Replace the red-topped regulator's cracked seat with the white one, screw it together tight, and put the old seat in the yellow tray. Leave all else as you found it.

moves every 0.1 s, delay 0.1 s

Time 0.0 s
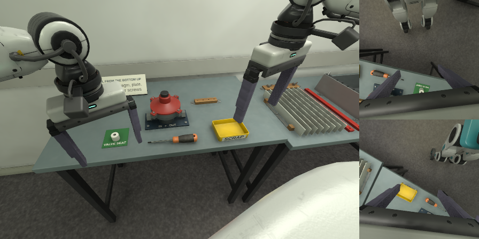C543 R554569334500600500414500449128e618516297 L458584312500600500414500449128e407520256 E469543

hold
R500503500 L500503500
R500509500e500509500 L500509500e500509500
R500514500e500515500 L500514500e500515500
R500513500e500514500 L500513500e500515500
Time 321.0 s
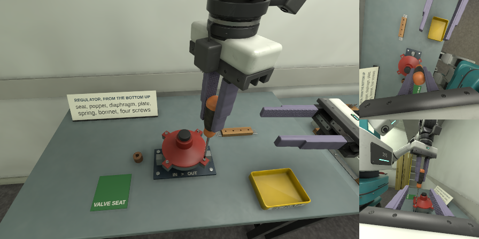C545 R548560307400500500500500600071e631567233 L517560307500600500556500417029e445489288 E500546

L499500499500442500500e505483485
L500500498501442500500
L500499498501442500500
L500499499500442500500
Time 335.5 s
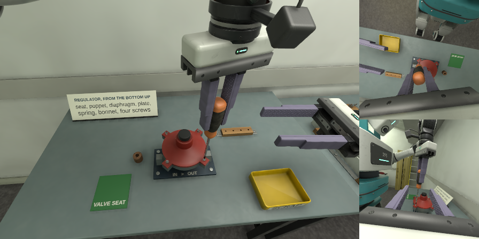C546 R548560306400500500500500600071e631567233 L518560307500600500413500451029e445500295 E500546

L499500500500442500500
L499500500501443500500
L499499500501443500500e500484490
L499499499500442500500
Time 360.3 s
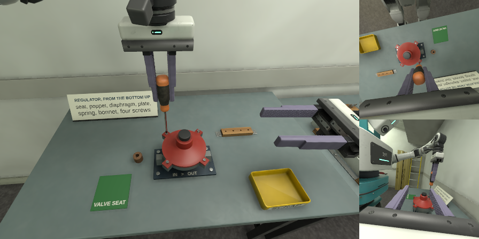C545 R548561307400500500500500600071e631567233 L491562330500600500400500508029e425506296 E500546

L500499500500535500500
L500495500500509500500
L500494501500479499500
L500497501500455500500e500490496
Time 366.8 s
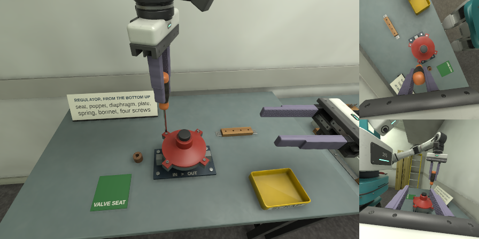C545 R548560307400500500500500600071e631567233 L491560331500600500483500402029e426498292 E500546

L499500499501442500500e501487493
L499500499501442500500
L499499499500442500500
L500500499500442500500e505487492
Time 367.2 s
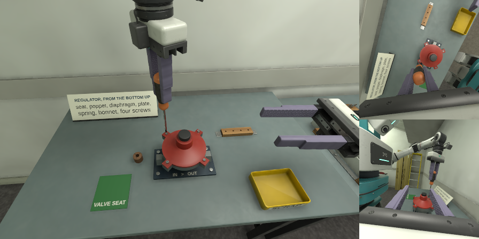C545 R548561307400500500500500600071e631567233 L490560330500600500565501424029e427494290 E500546

L500500499500442500500
L500499499500443500500
L500499499500443500500
L500500499500442500500e509485489
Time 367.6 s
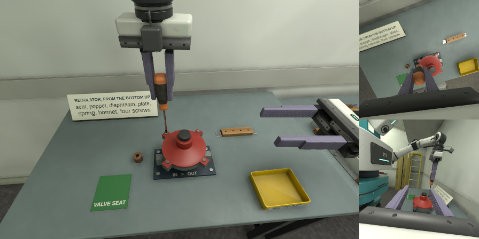C545 R548561307400500500500500600071e631567233 L490560330500600500600500502029e429488287 E500546

L501500499500442500500
L501500499500442500500
L501501499500446500500
L501504500500467500500
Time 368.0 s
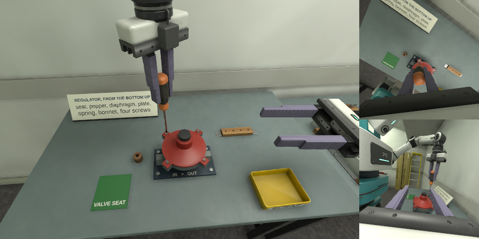C545 R548560307400500500500500600071e631567233 L490560330500600500562500579029e433482282 E500546

L500506500500488500500
L500505500
hold
hold
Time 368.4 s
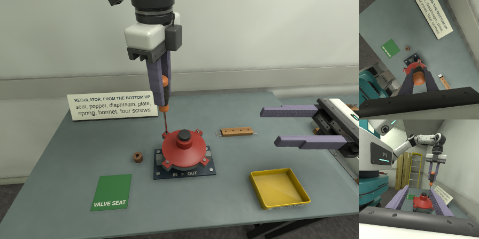C545 R548560307400500500500500600071e631567233 L490562330500600500535500594029e435481281 E500546

hold
L500503500500525500500
L499503500500550500500
L499503501500558500500e489513510
L499503501499559500500
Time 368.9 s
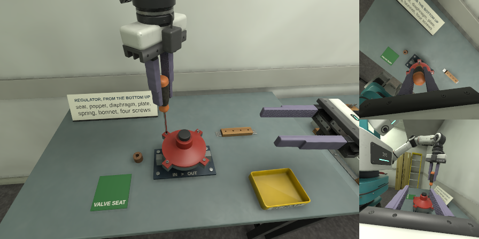C545 R548561307400500500500500600071e631567233 L490562330500600500566500575029e433483283 E500546

L499503501500559500500
L499503501500559500500
L499503502499559500500e492514509
L499503502499559500500
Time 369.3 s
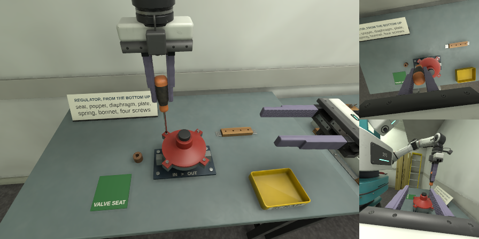C545 R548560307400500500500500600071e631567233 L490562330499600501600501497029e429489287 E500546

L499503502499559500500
L500503501500560500500
L500503501500559500500e495512506
L500503501500559500500
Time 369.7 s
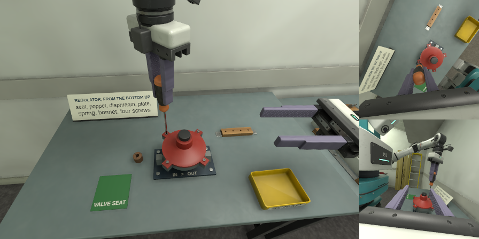C545 R548561307400500500500500600071e631567233 L490562330499600500561501421029e427495291 E500546

L500503501499559500500
L500503501499559500500
L500503501500559500500e498511505
L500503500500559500500
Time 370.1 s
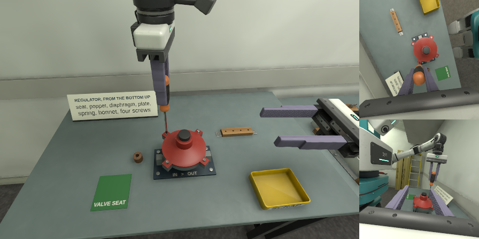C545 R548561307400500500500500600071e631567233 L491562331500600500478500403029e426500293 E500546

L501503500500559500500
L501503500500559500500
L500503500499559500500e499509504
L500503500499559500500
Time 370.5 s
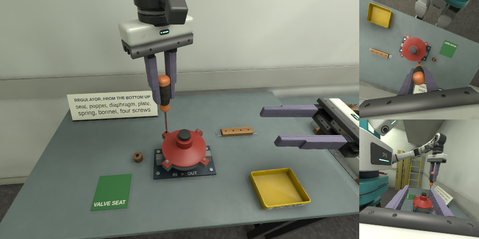C545 R548560307400500500500500600071e631567233 L491562330500600500406500465029e425505295 E500546

L500503500500559500500
L500502499500555499500
L499499500500535499500
L500495500500509500500
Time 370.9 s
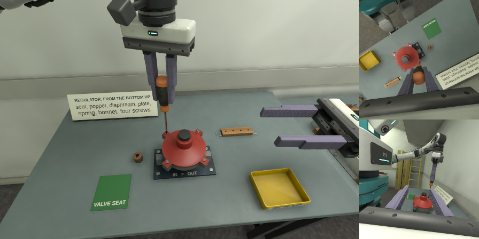C545 R548560307400500500500500600071e631567233 L491562330500600500408500538029e425508297 E500546

L500494501500478500500
L500497501500454500500e501490496
L500499501500445500500
L500500501500443500500
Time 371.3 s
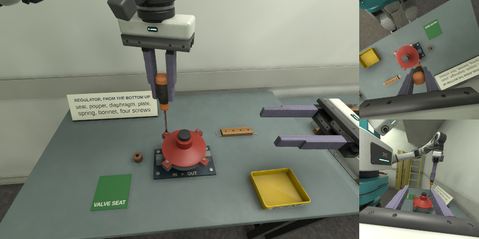C545 R548560306400500500500500600071e631567233 L491560330500600500401500514029e425506296 E500546

L500500501500442499500
L499500501500442499500e500489495
L498499501500442500500
L499499500500442500500
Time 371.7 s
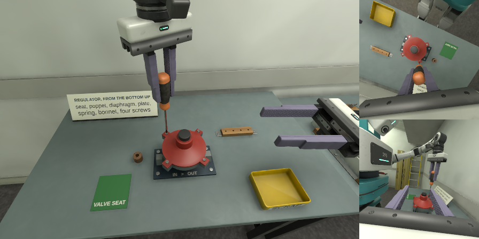C546 R548560306400500500500500600071e632567233 L491560331500600500426500433029e426502294 E500546

L500500500500442500500
L499500500500442500500e502488494
L499500500500442500500
L499500499500442500500
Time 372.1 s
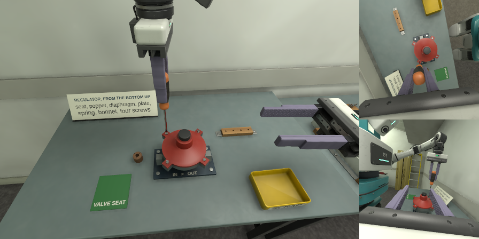C546 R548560306400500500500500600071e631567233 L491560331500600500505500400029e426497292 E500546

L499500499500442500500
L499499499500442500500e504486492
L500499499500442500500
L500499499500442500500
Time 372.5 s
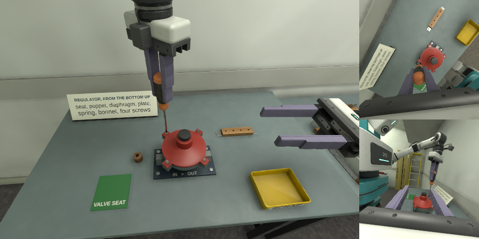C546 R548560306400500500500500600071e632567233 L490560330500600500580500440029e427492289 E500546

L500500499500443500500
L500500499500443500500e508485490
L500500499500442501500
L501499499500442501500
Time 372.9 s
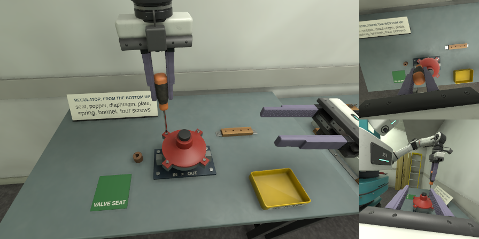C546 R548560306400500500500500600071e632567233 L490560330500600500597500524029e430486285 E500546

L501500499500442500500
L501502499500446500500
L500504500500467500500
L500506500500489500500
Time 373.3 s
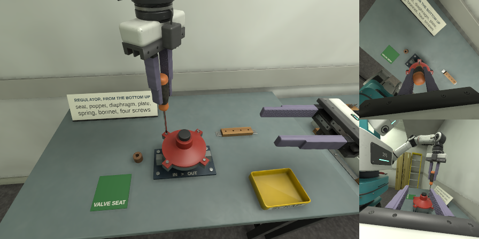C545 R548560306400500500500500600071e631567233 L490561330500600500545500589029e434481281 E500546

L500505500500498500500
hold
L500503500
hold
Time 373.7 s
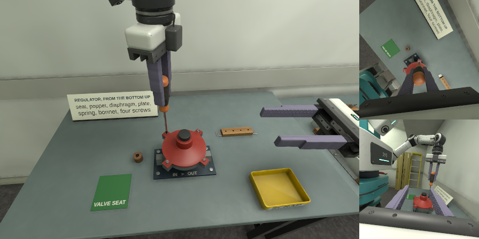C545 R548560307400500500500500600071e631567233 L490562330500600500536500593029e435481281 E500546

L500503500500504500500
L499504500500522500500
L499504500500542500500
L499505501499551500500e491511509
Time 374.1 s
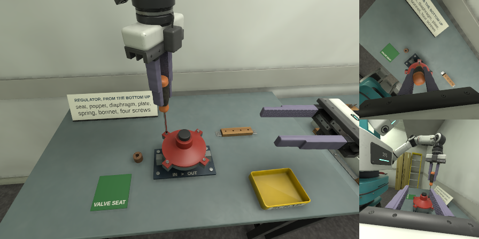C545 R548560307400500500500500600071e631567233 L490562330500600500555500583029e434482282 E500546

L499505501499553500500
L499505501500553500500
L499505501500553500500
L499504501499553500500
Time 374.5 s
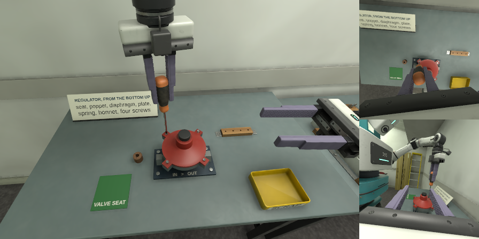C545 R548561307400500500500500600071e631567233 L490562330499600500598500520029e430486286 E500546

L499504502499553500500
L499504501500552500500e493512507
L499504501500552499500e494511506
L500504501500553500500e496512507
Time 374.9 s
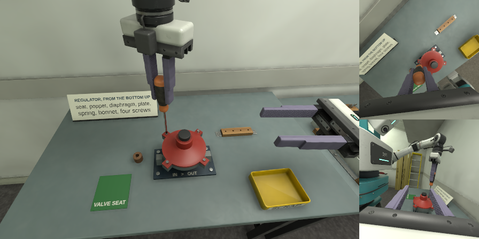C545 R548561307400500500500500600071e631567233 L490562330500600501584501445029e428492289 E500546

L500504502500553500500e497513508
L500504502500554500500e496513507
L500504501500554500500e497513507
L500504501500554500500e497512506
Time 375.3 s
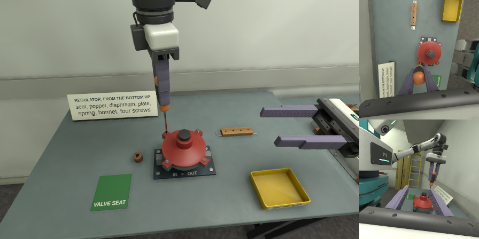C545 R548560307400500500500500600071e631567233 L490562331500600500521500402029e426496291 E500546

L500504501500551500500e498511506
L500504501500533500500e499508504
L500504501500514500500e499504502
hold
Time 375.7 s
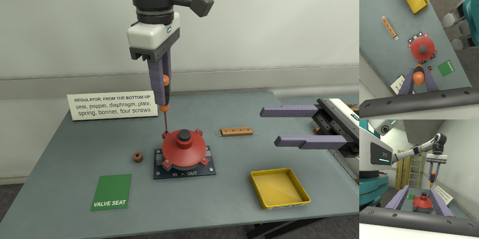C545 R548560307400500500500500600071e631567233 L491562331500600500467500406029e426500293 E500546

hold
L500499500500500500500
L500495501500493500500
L503491502500473500500
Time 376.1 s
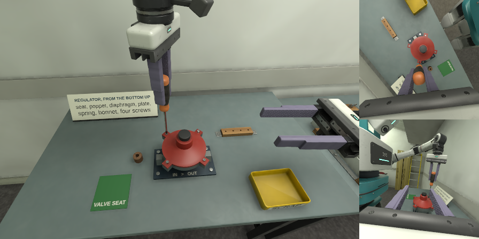C546 R548561306400500500500500600071e631567233 L491562331500600500468500405029e426500293 E500546

L507491503500452500500
L512494505500443500500
L517496506500442500500e522488496
L521497505501442500500e527487495
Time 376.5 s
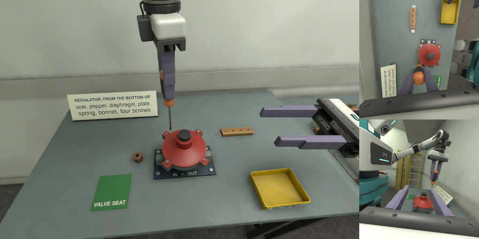C546 R548560306400500500500500600071e632567233 L496558333500600499548499412029e433495292 E500546

L524498503501442501500e528490495
L525499502500442500500e528492495
L525499501500442500500
L524500499501442500500
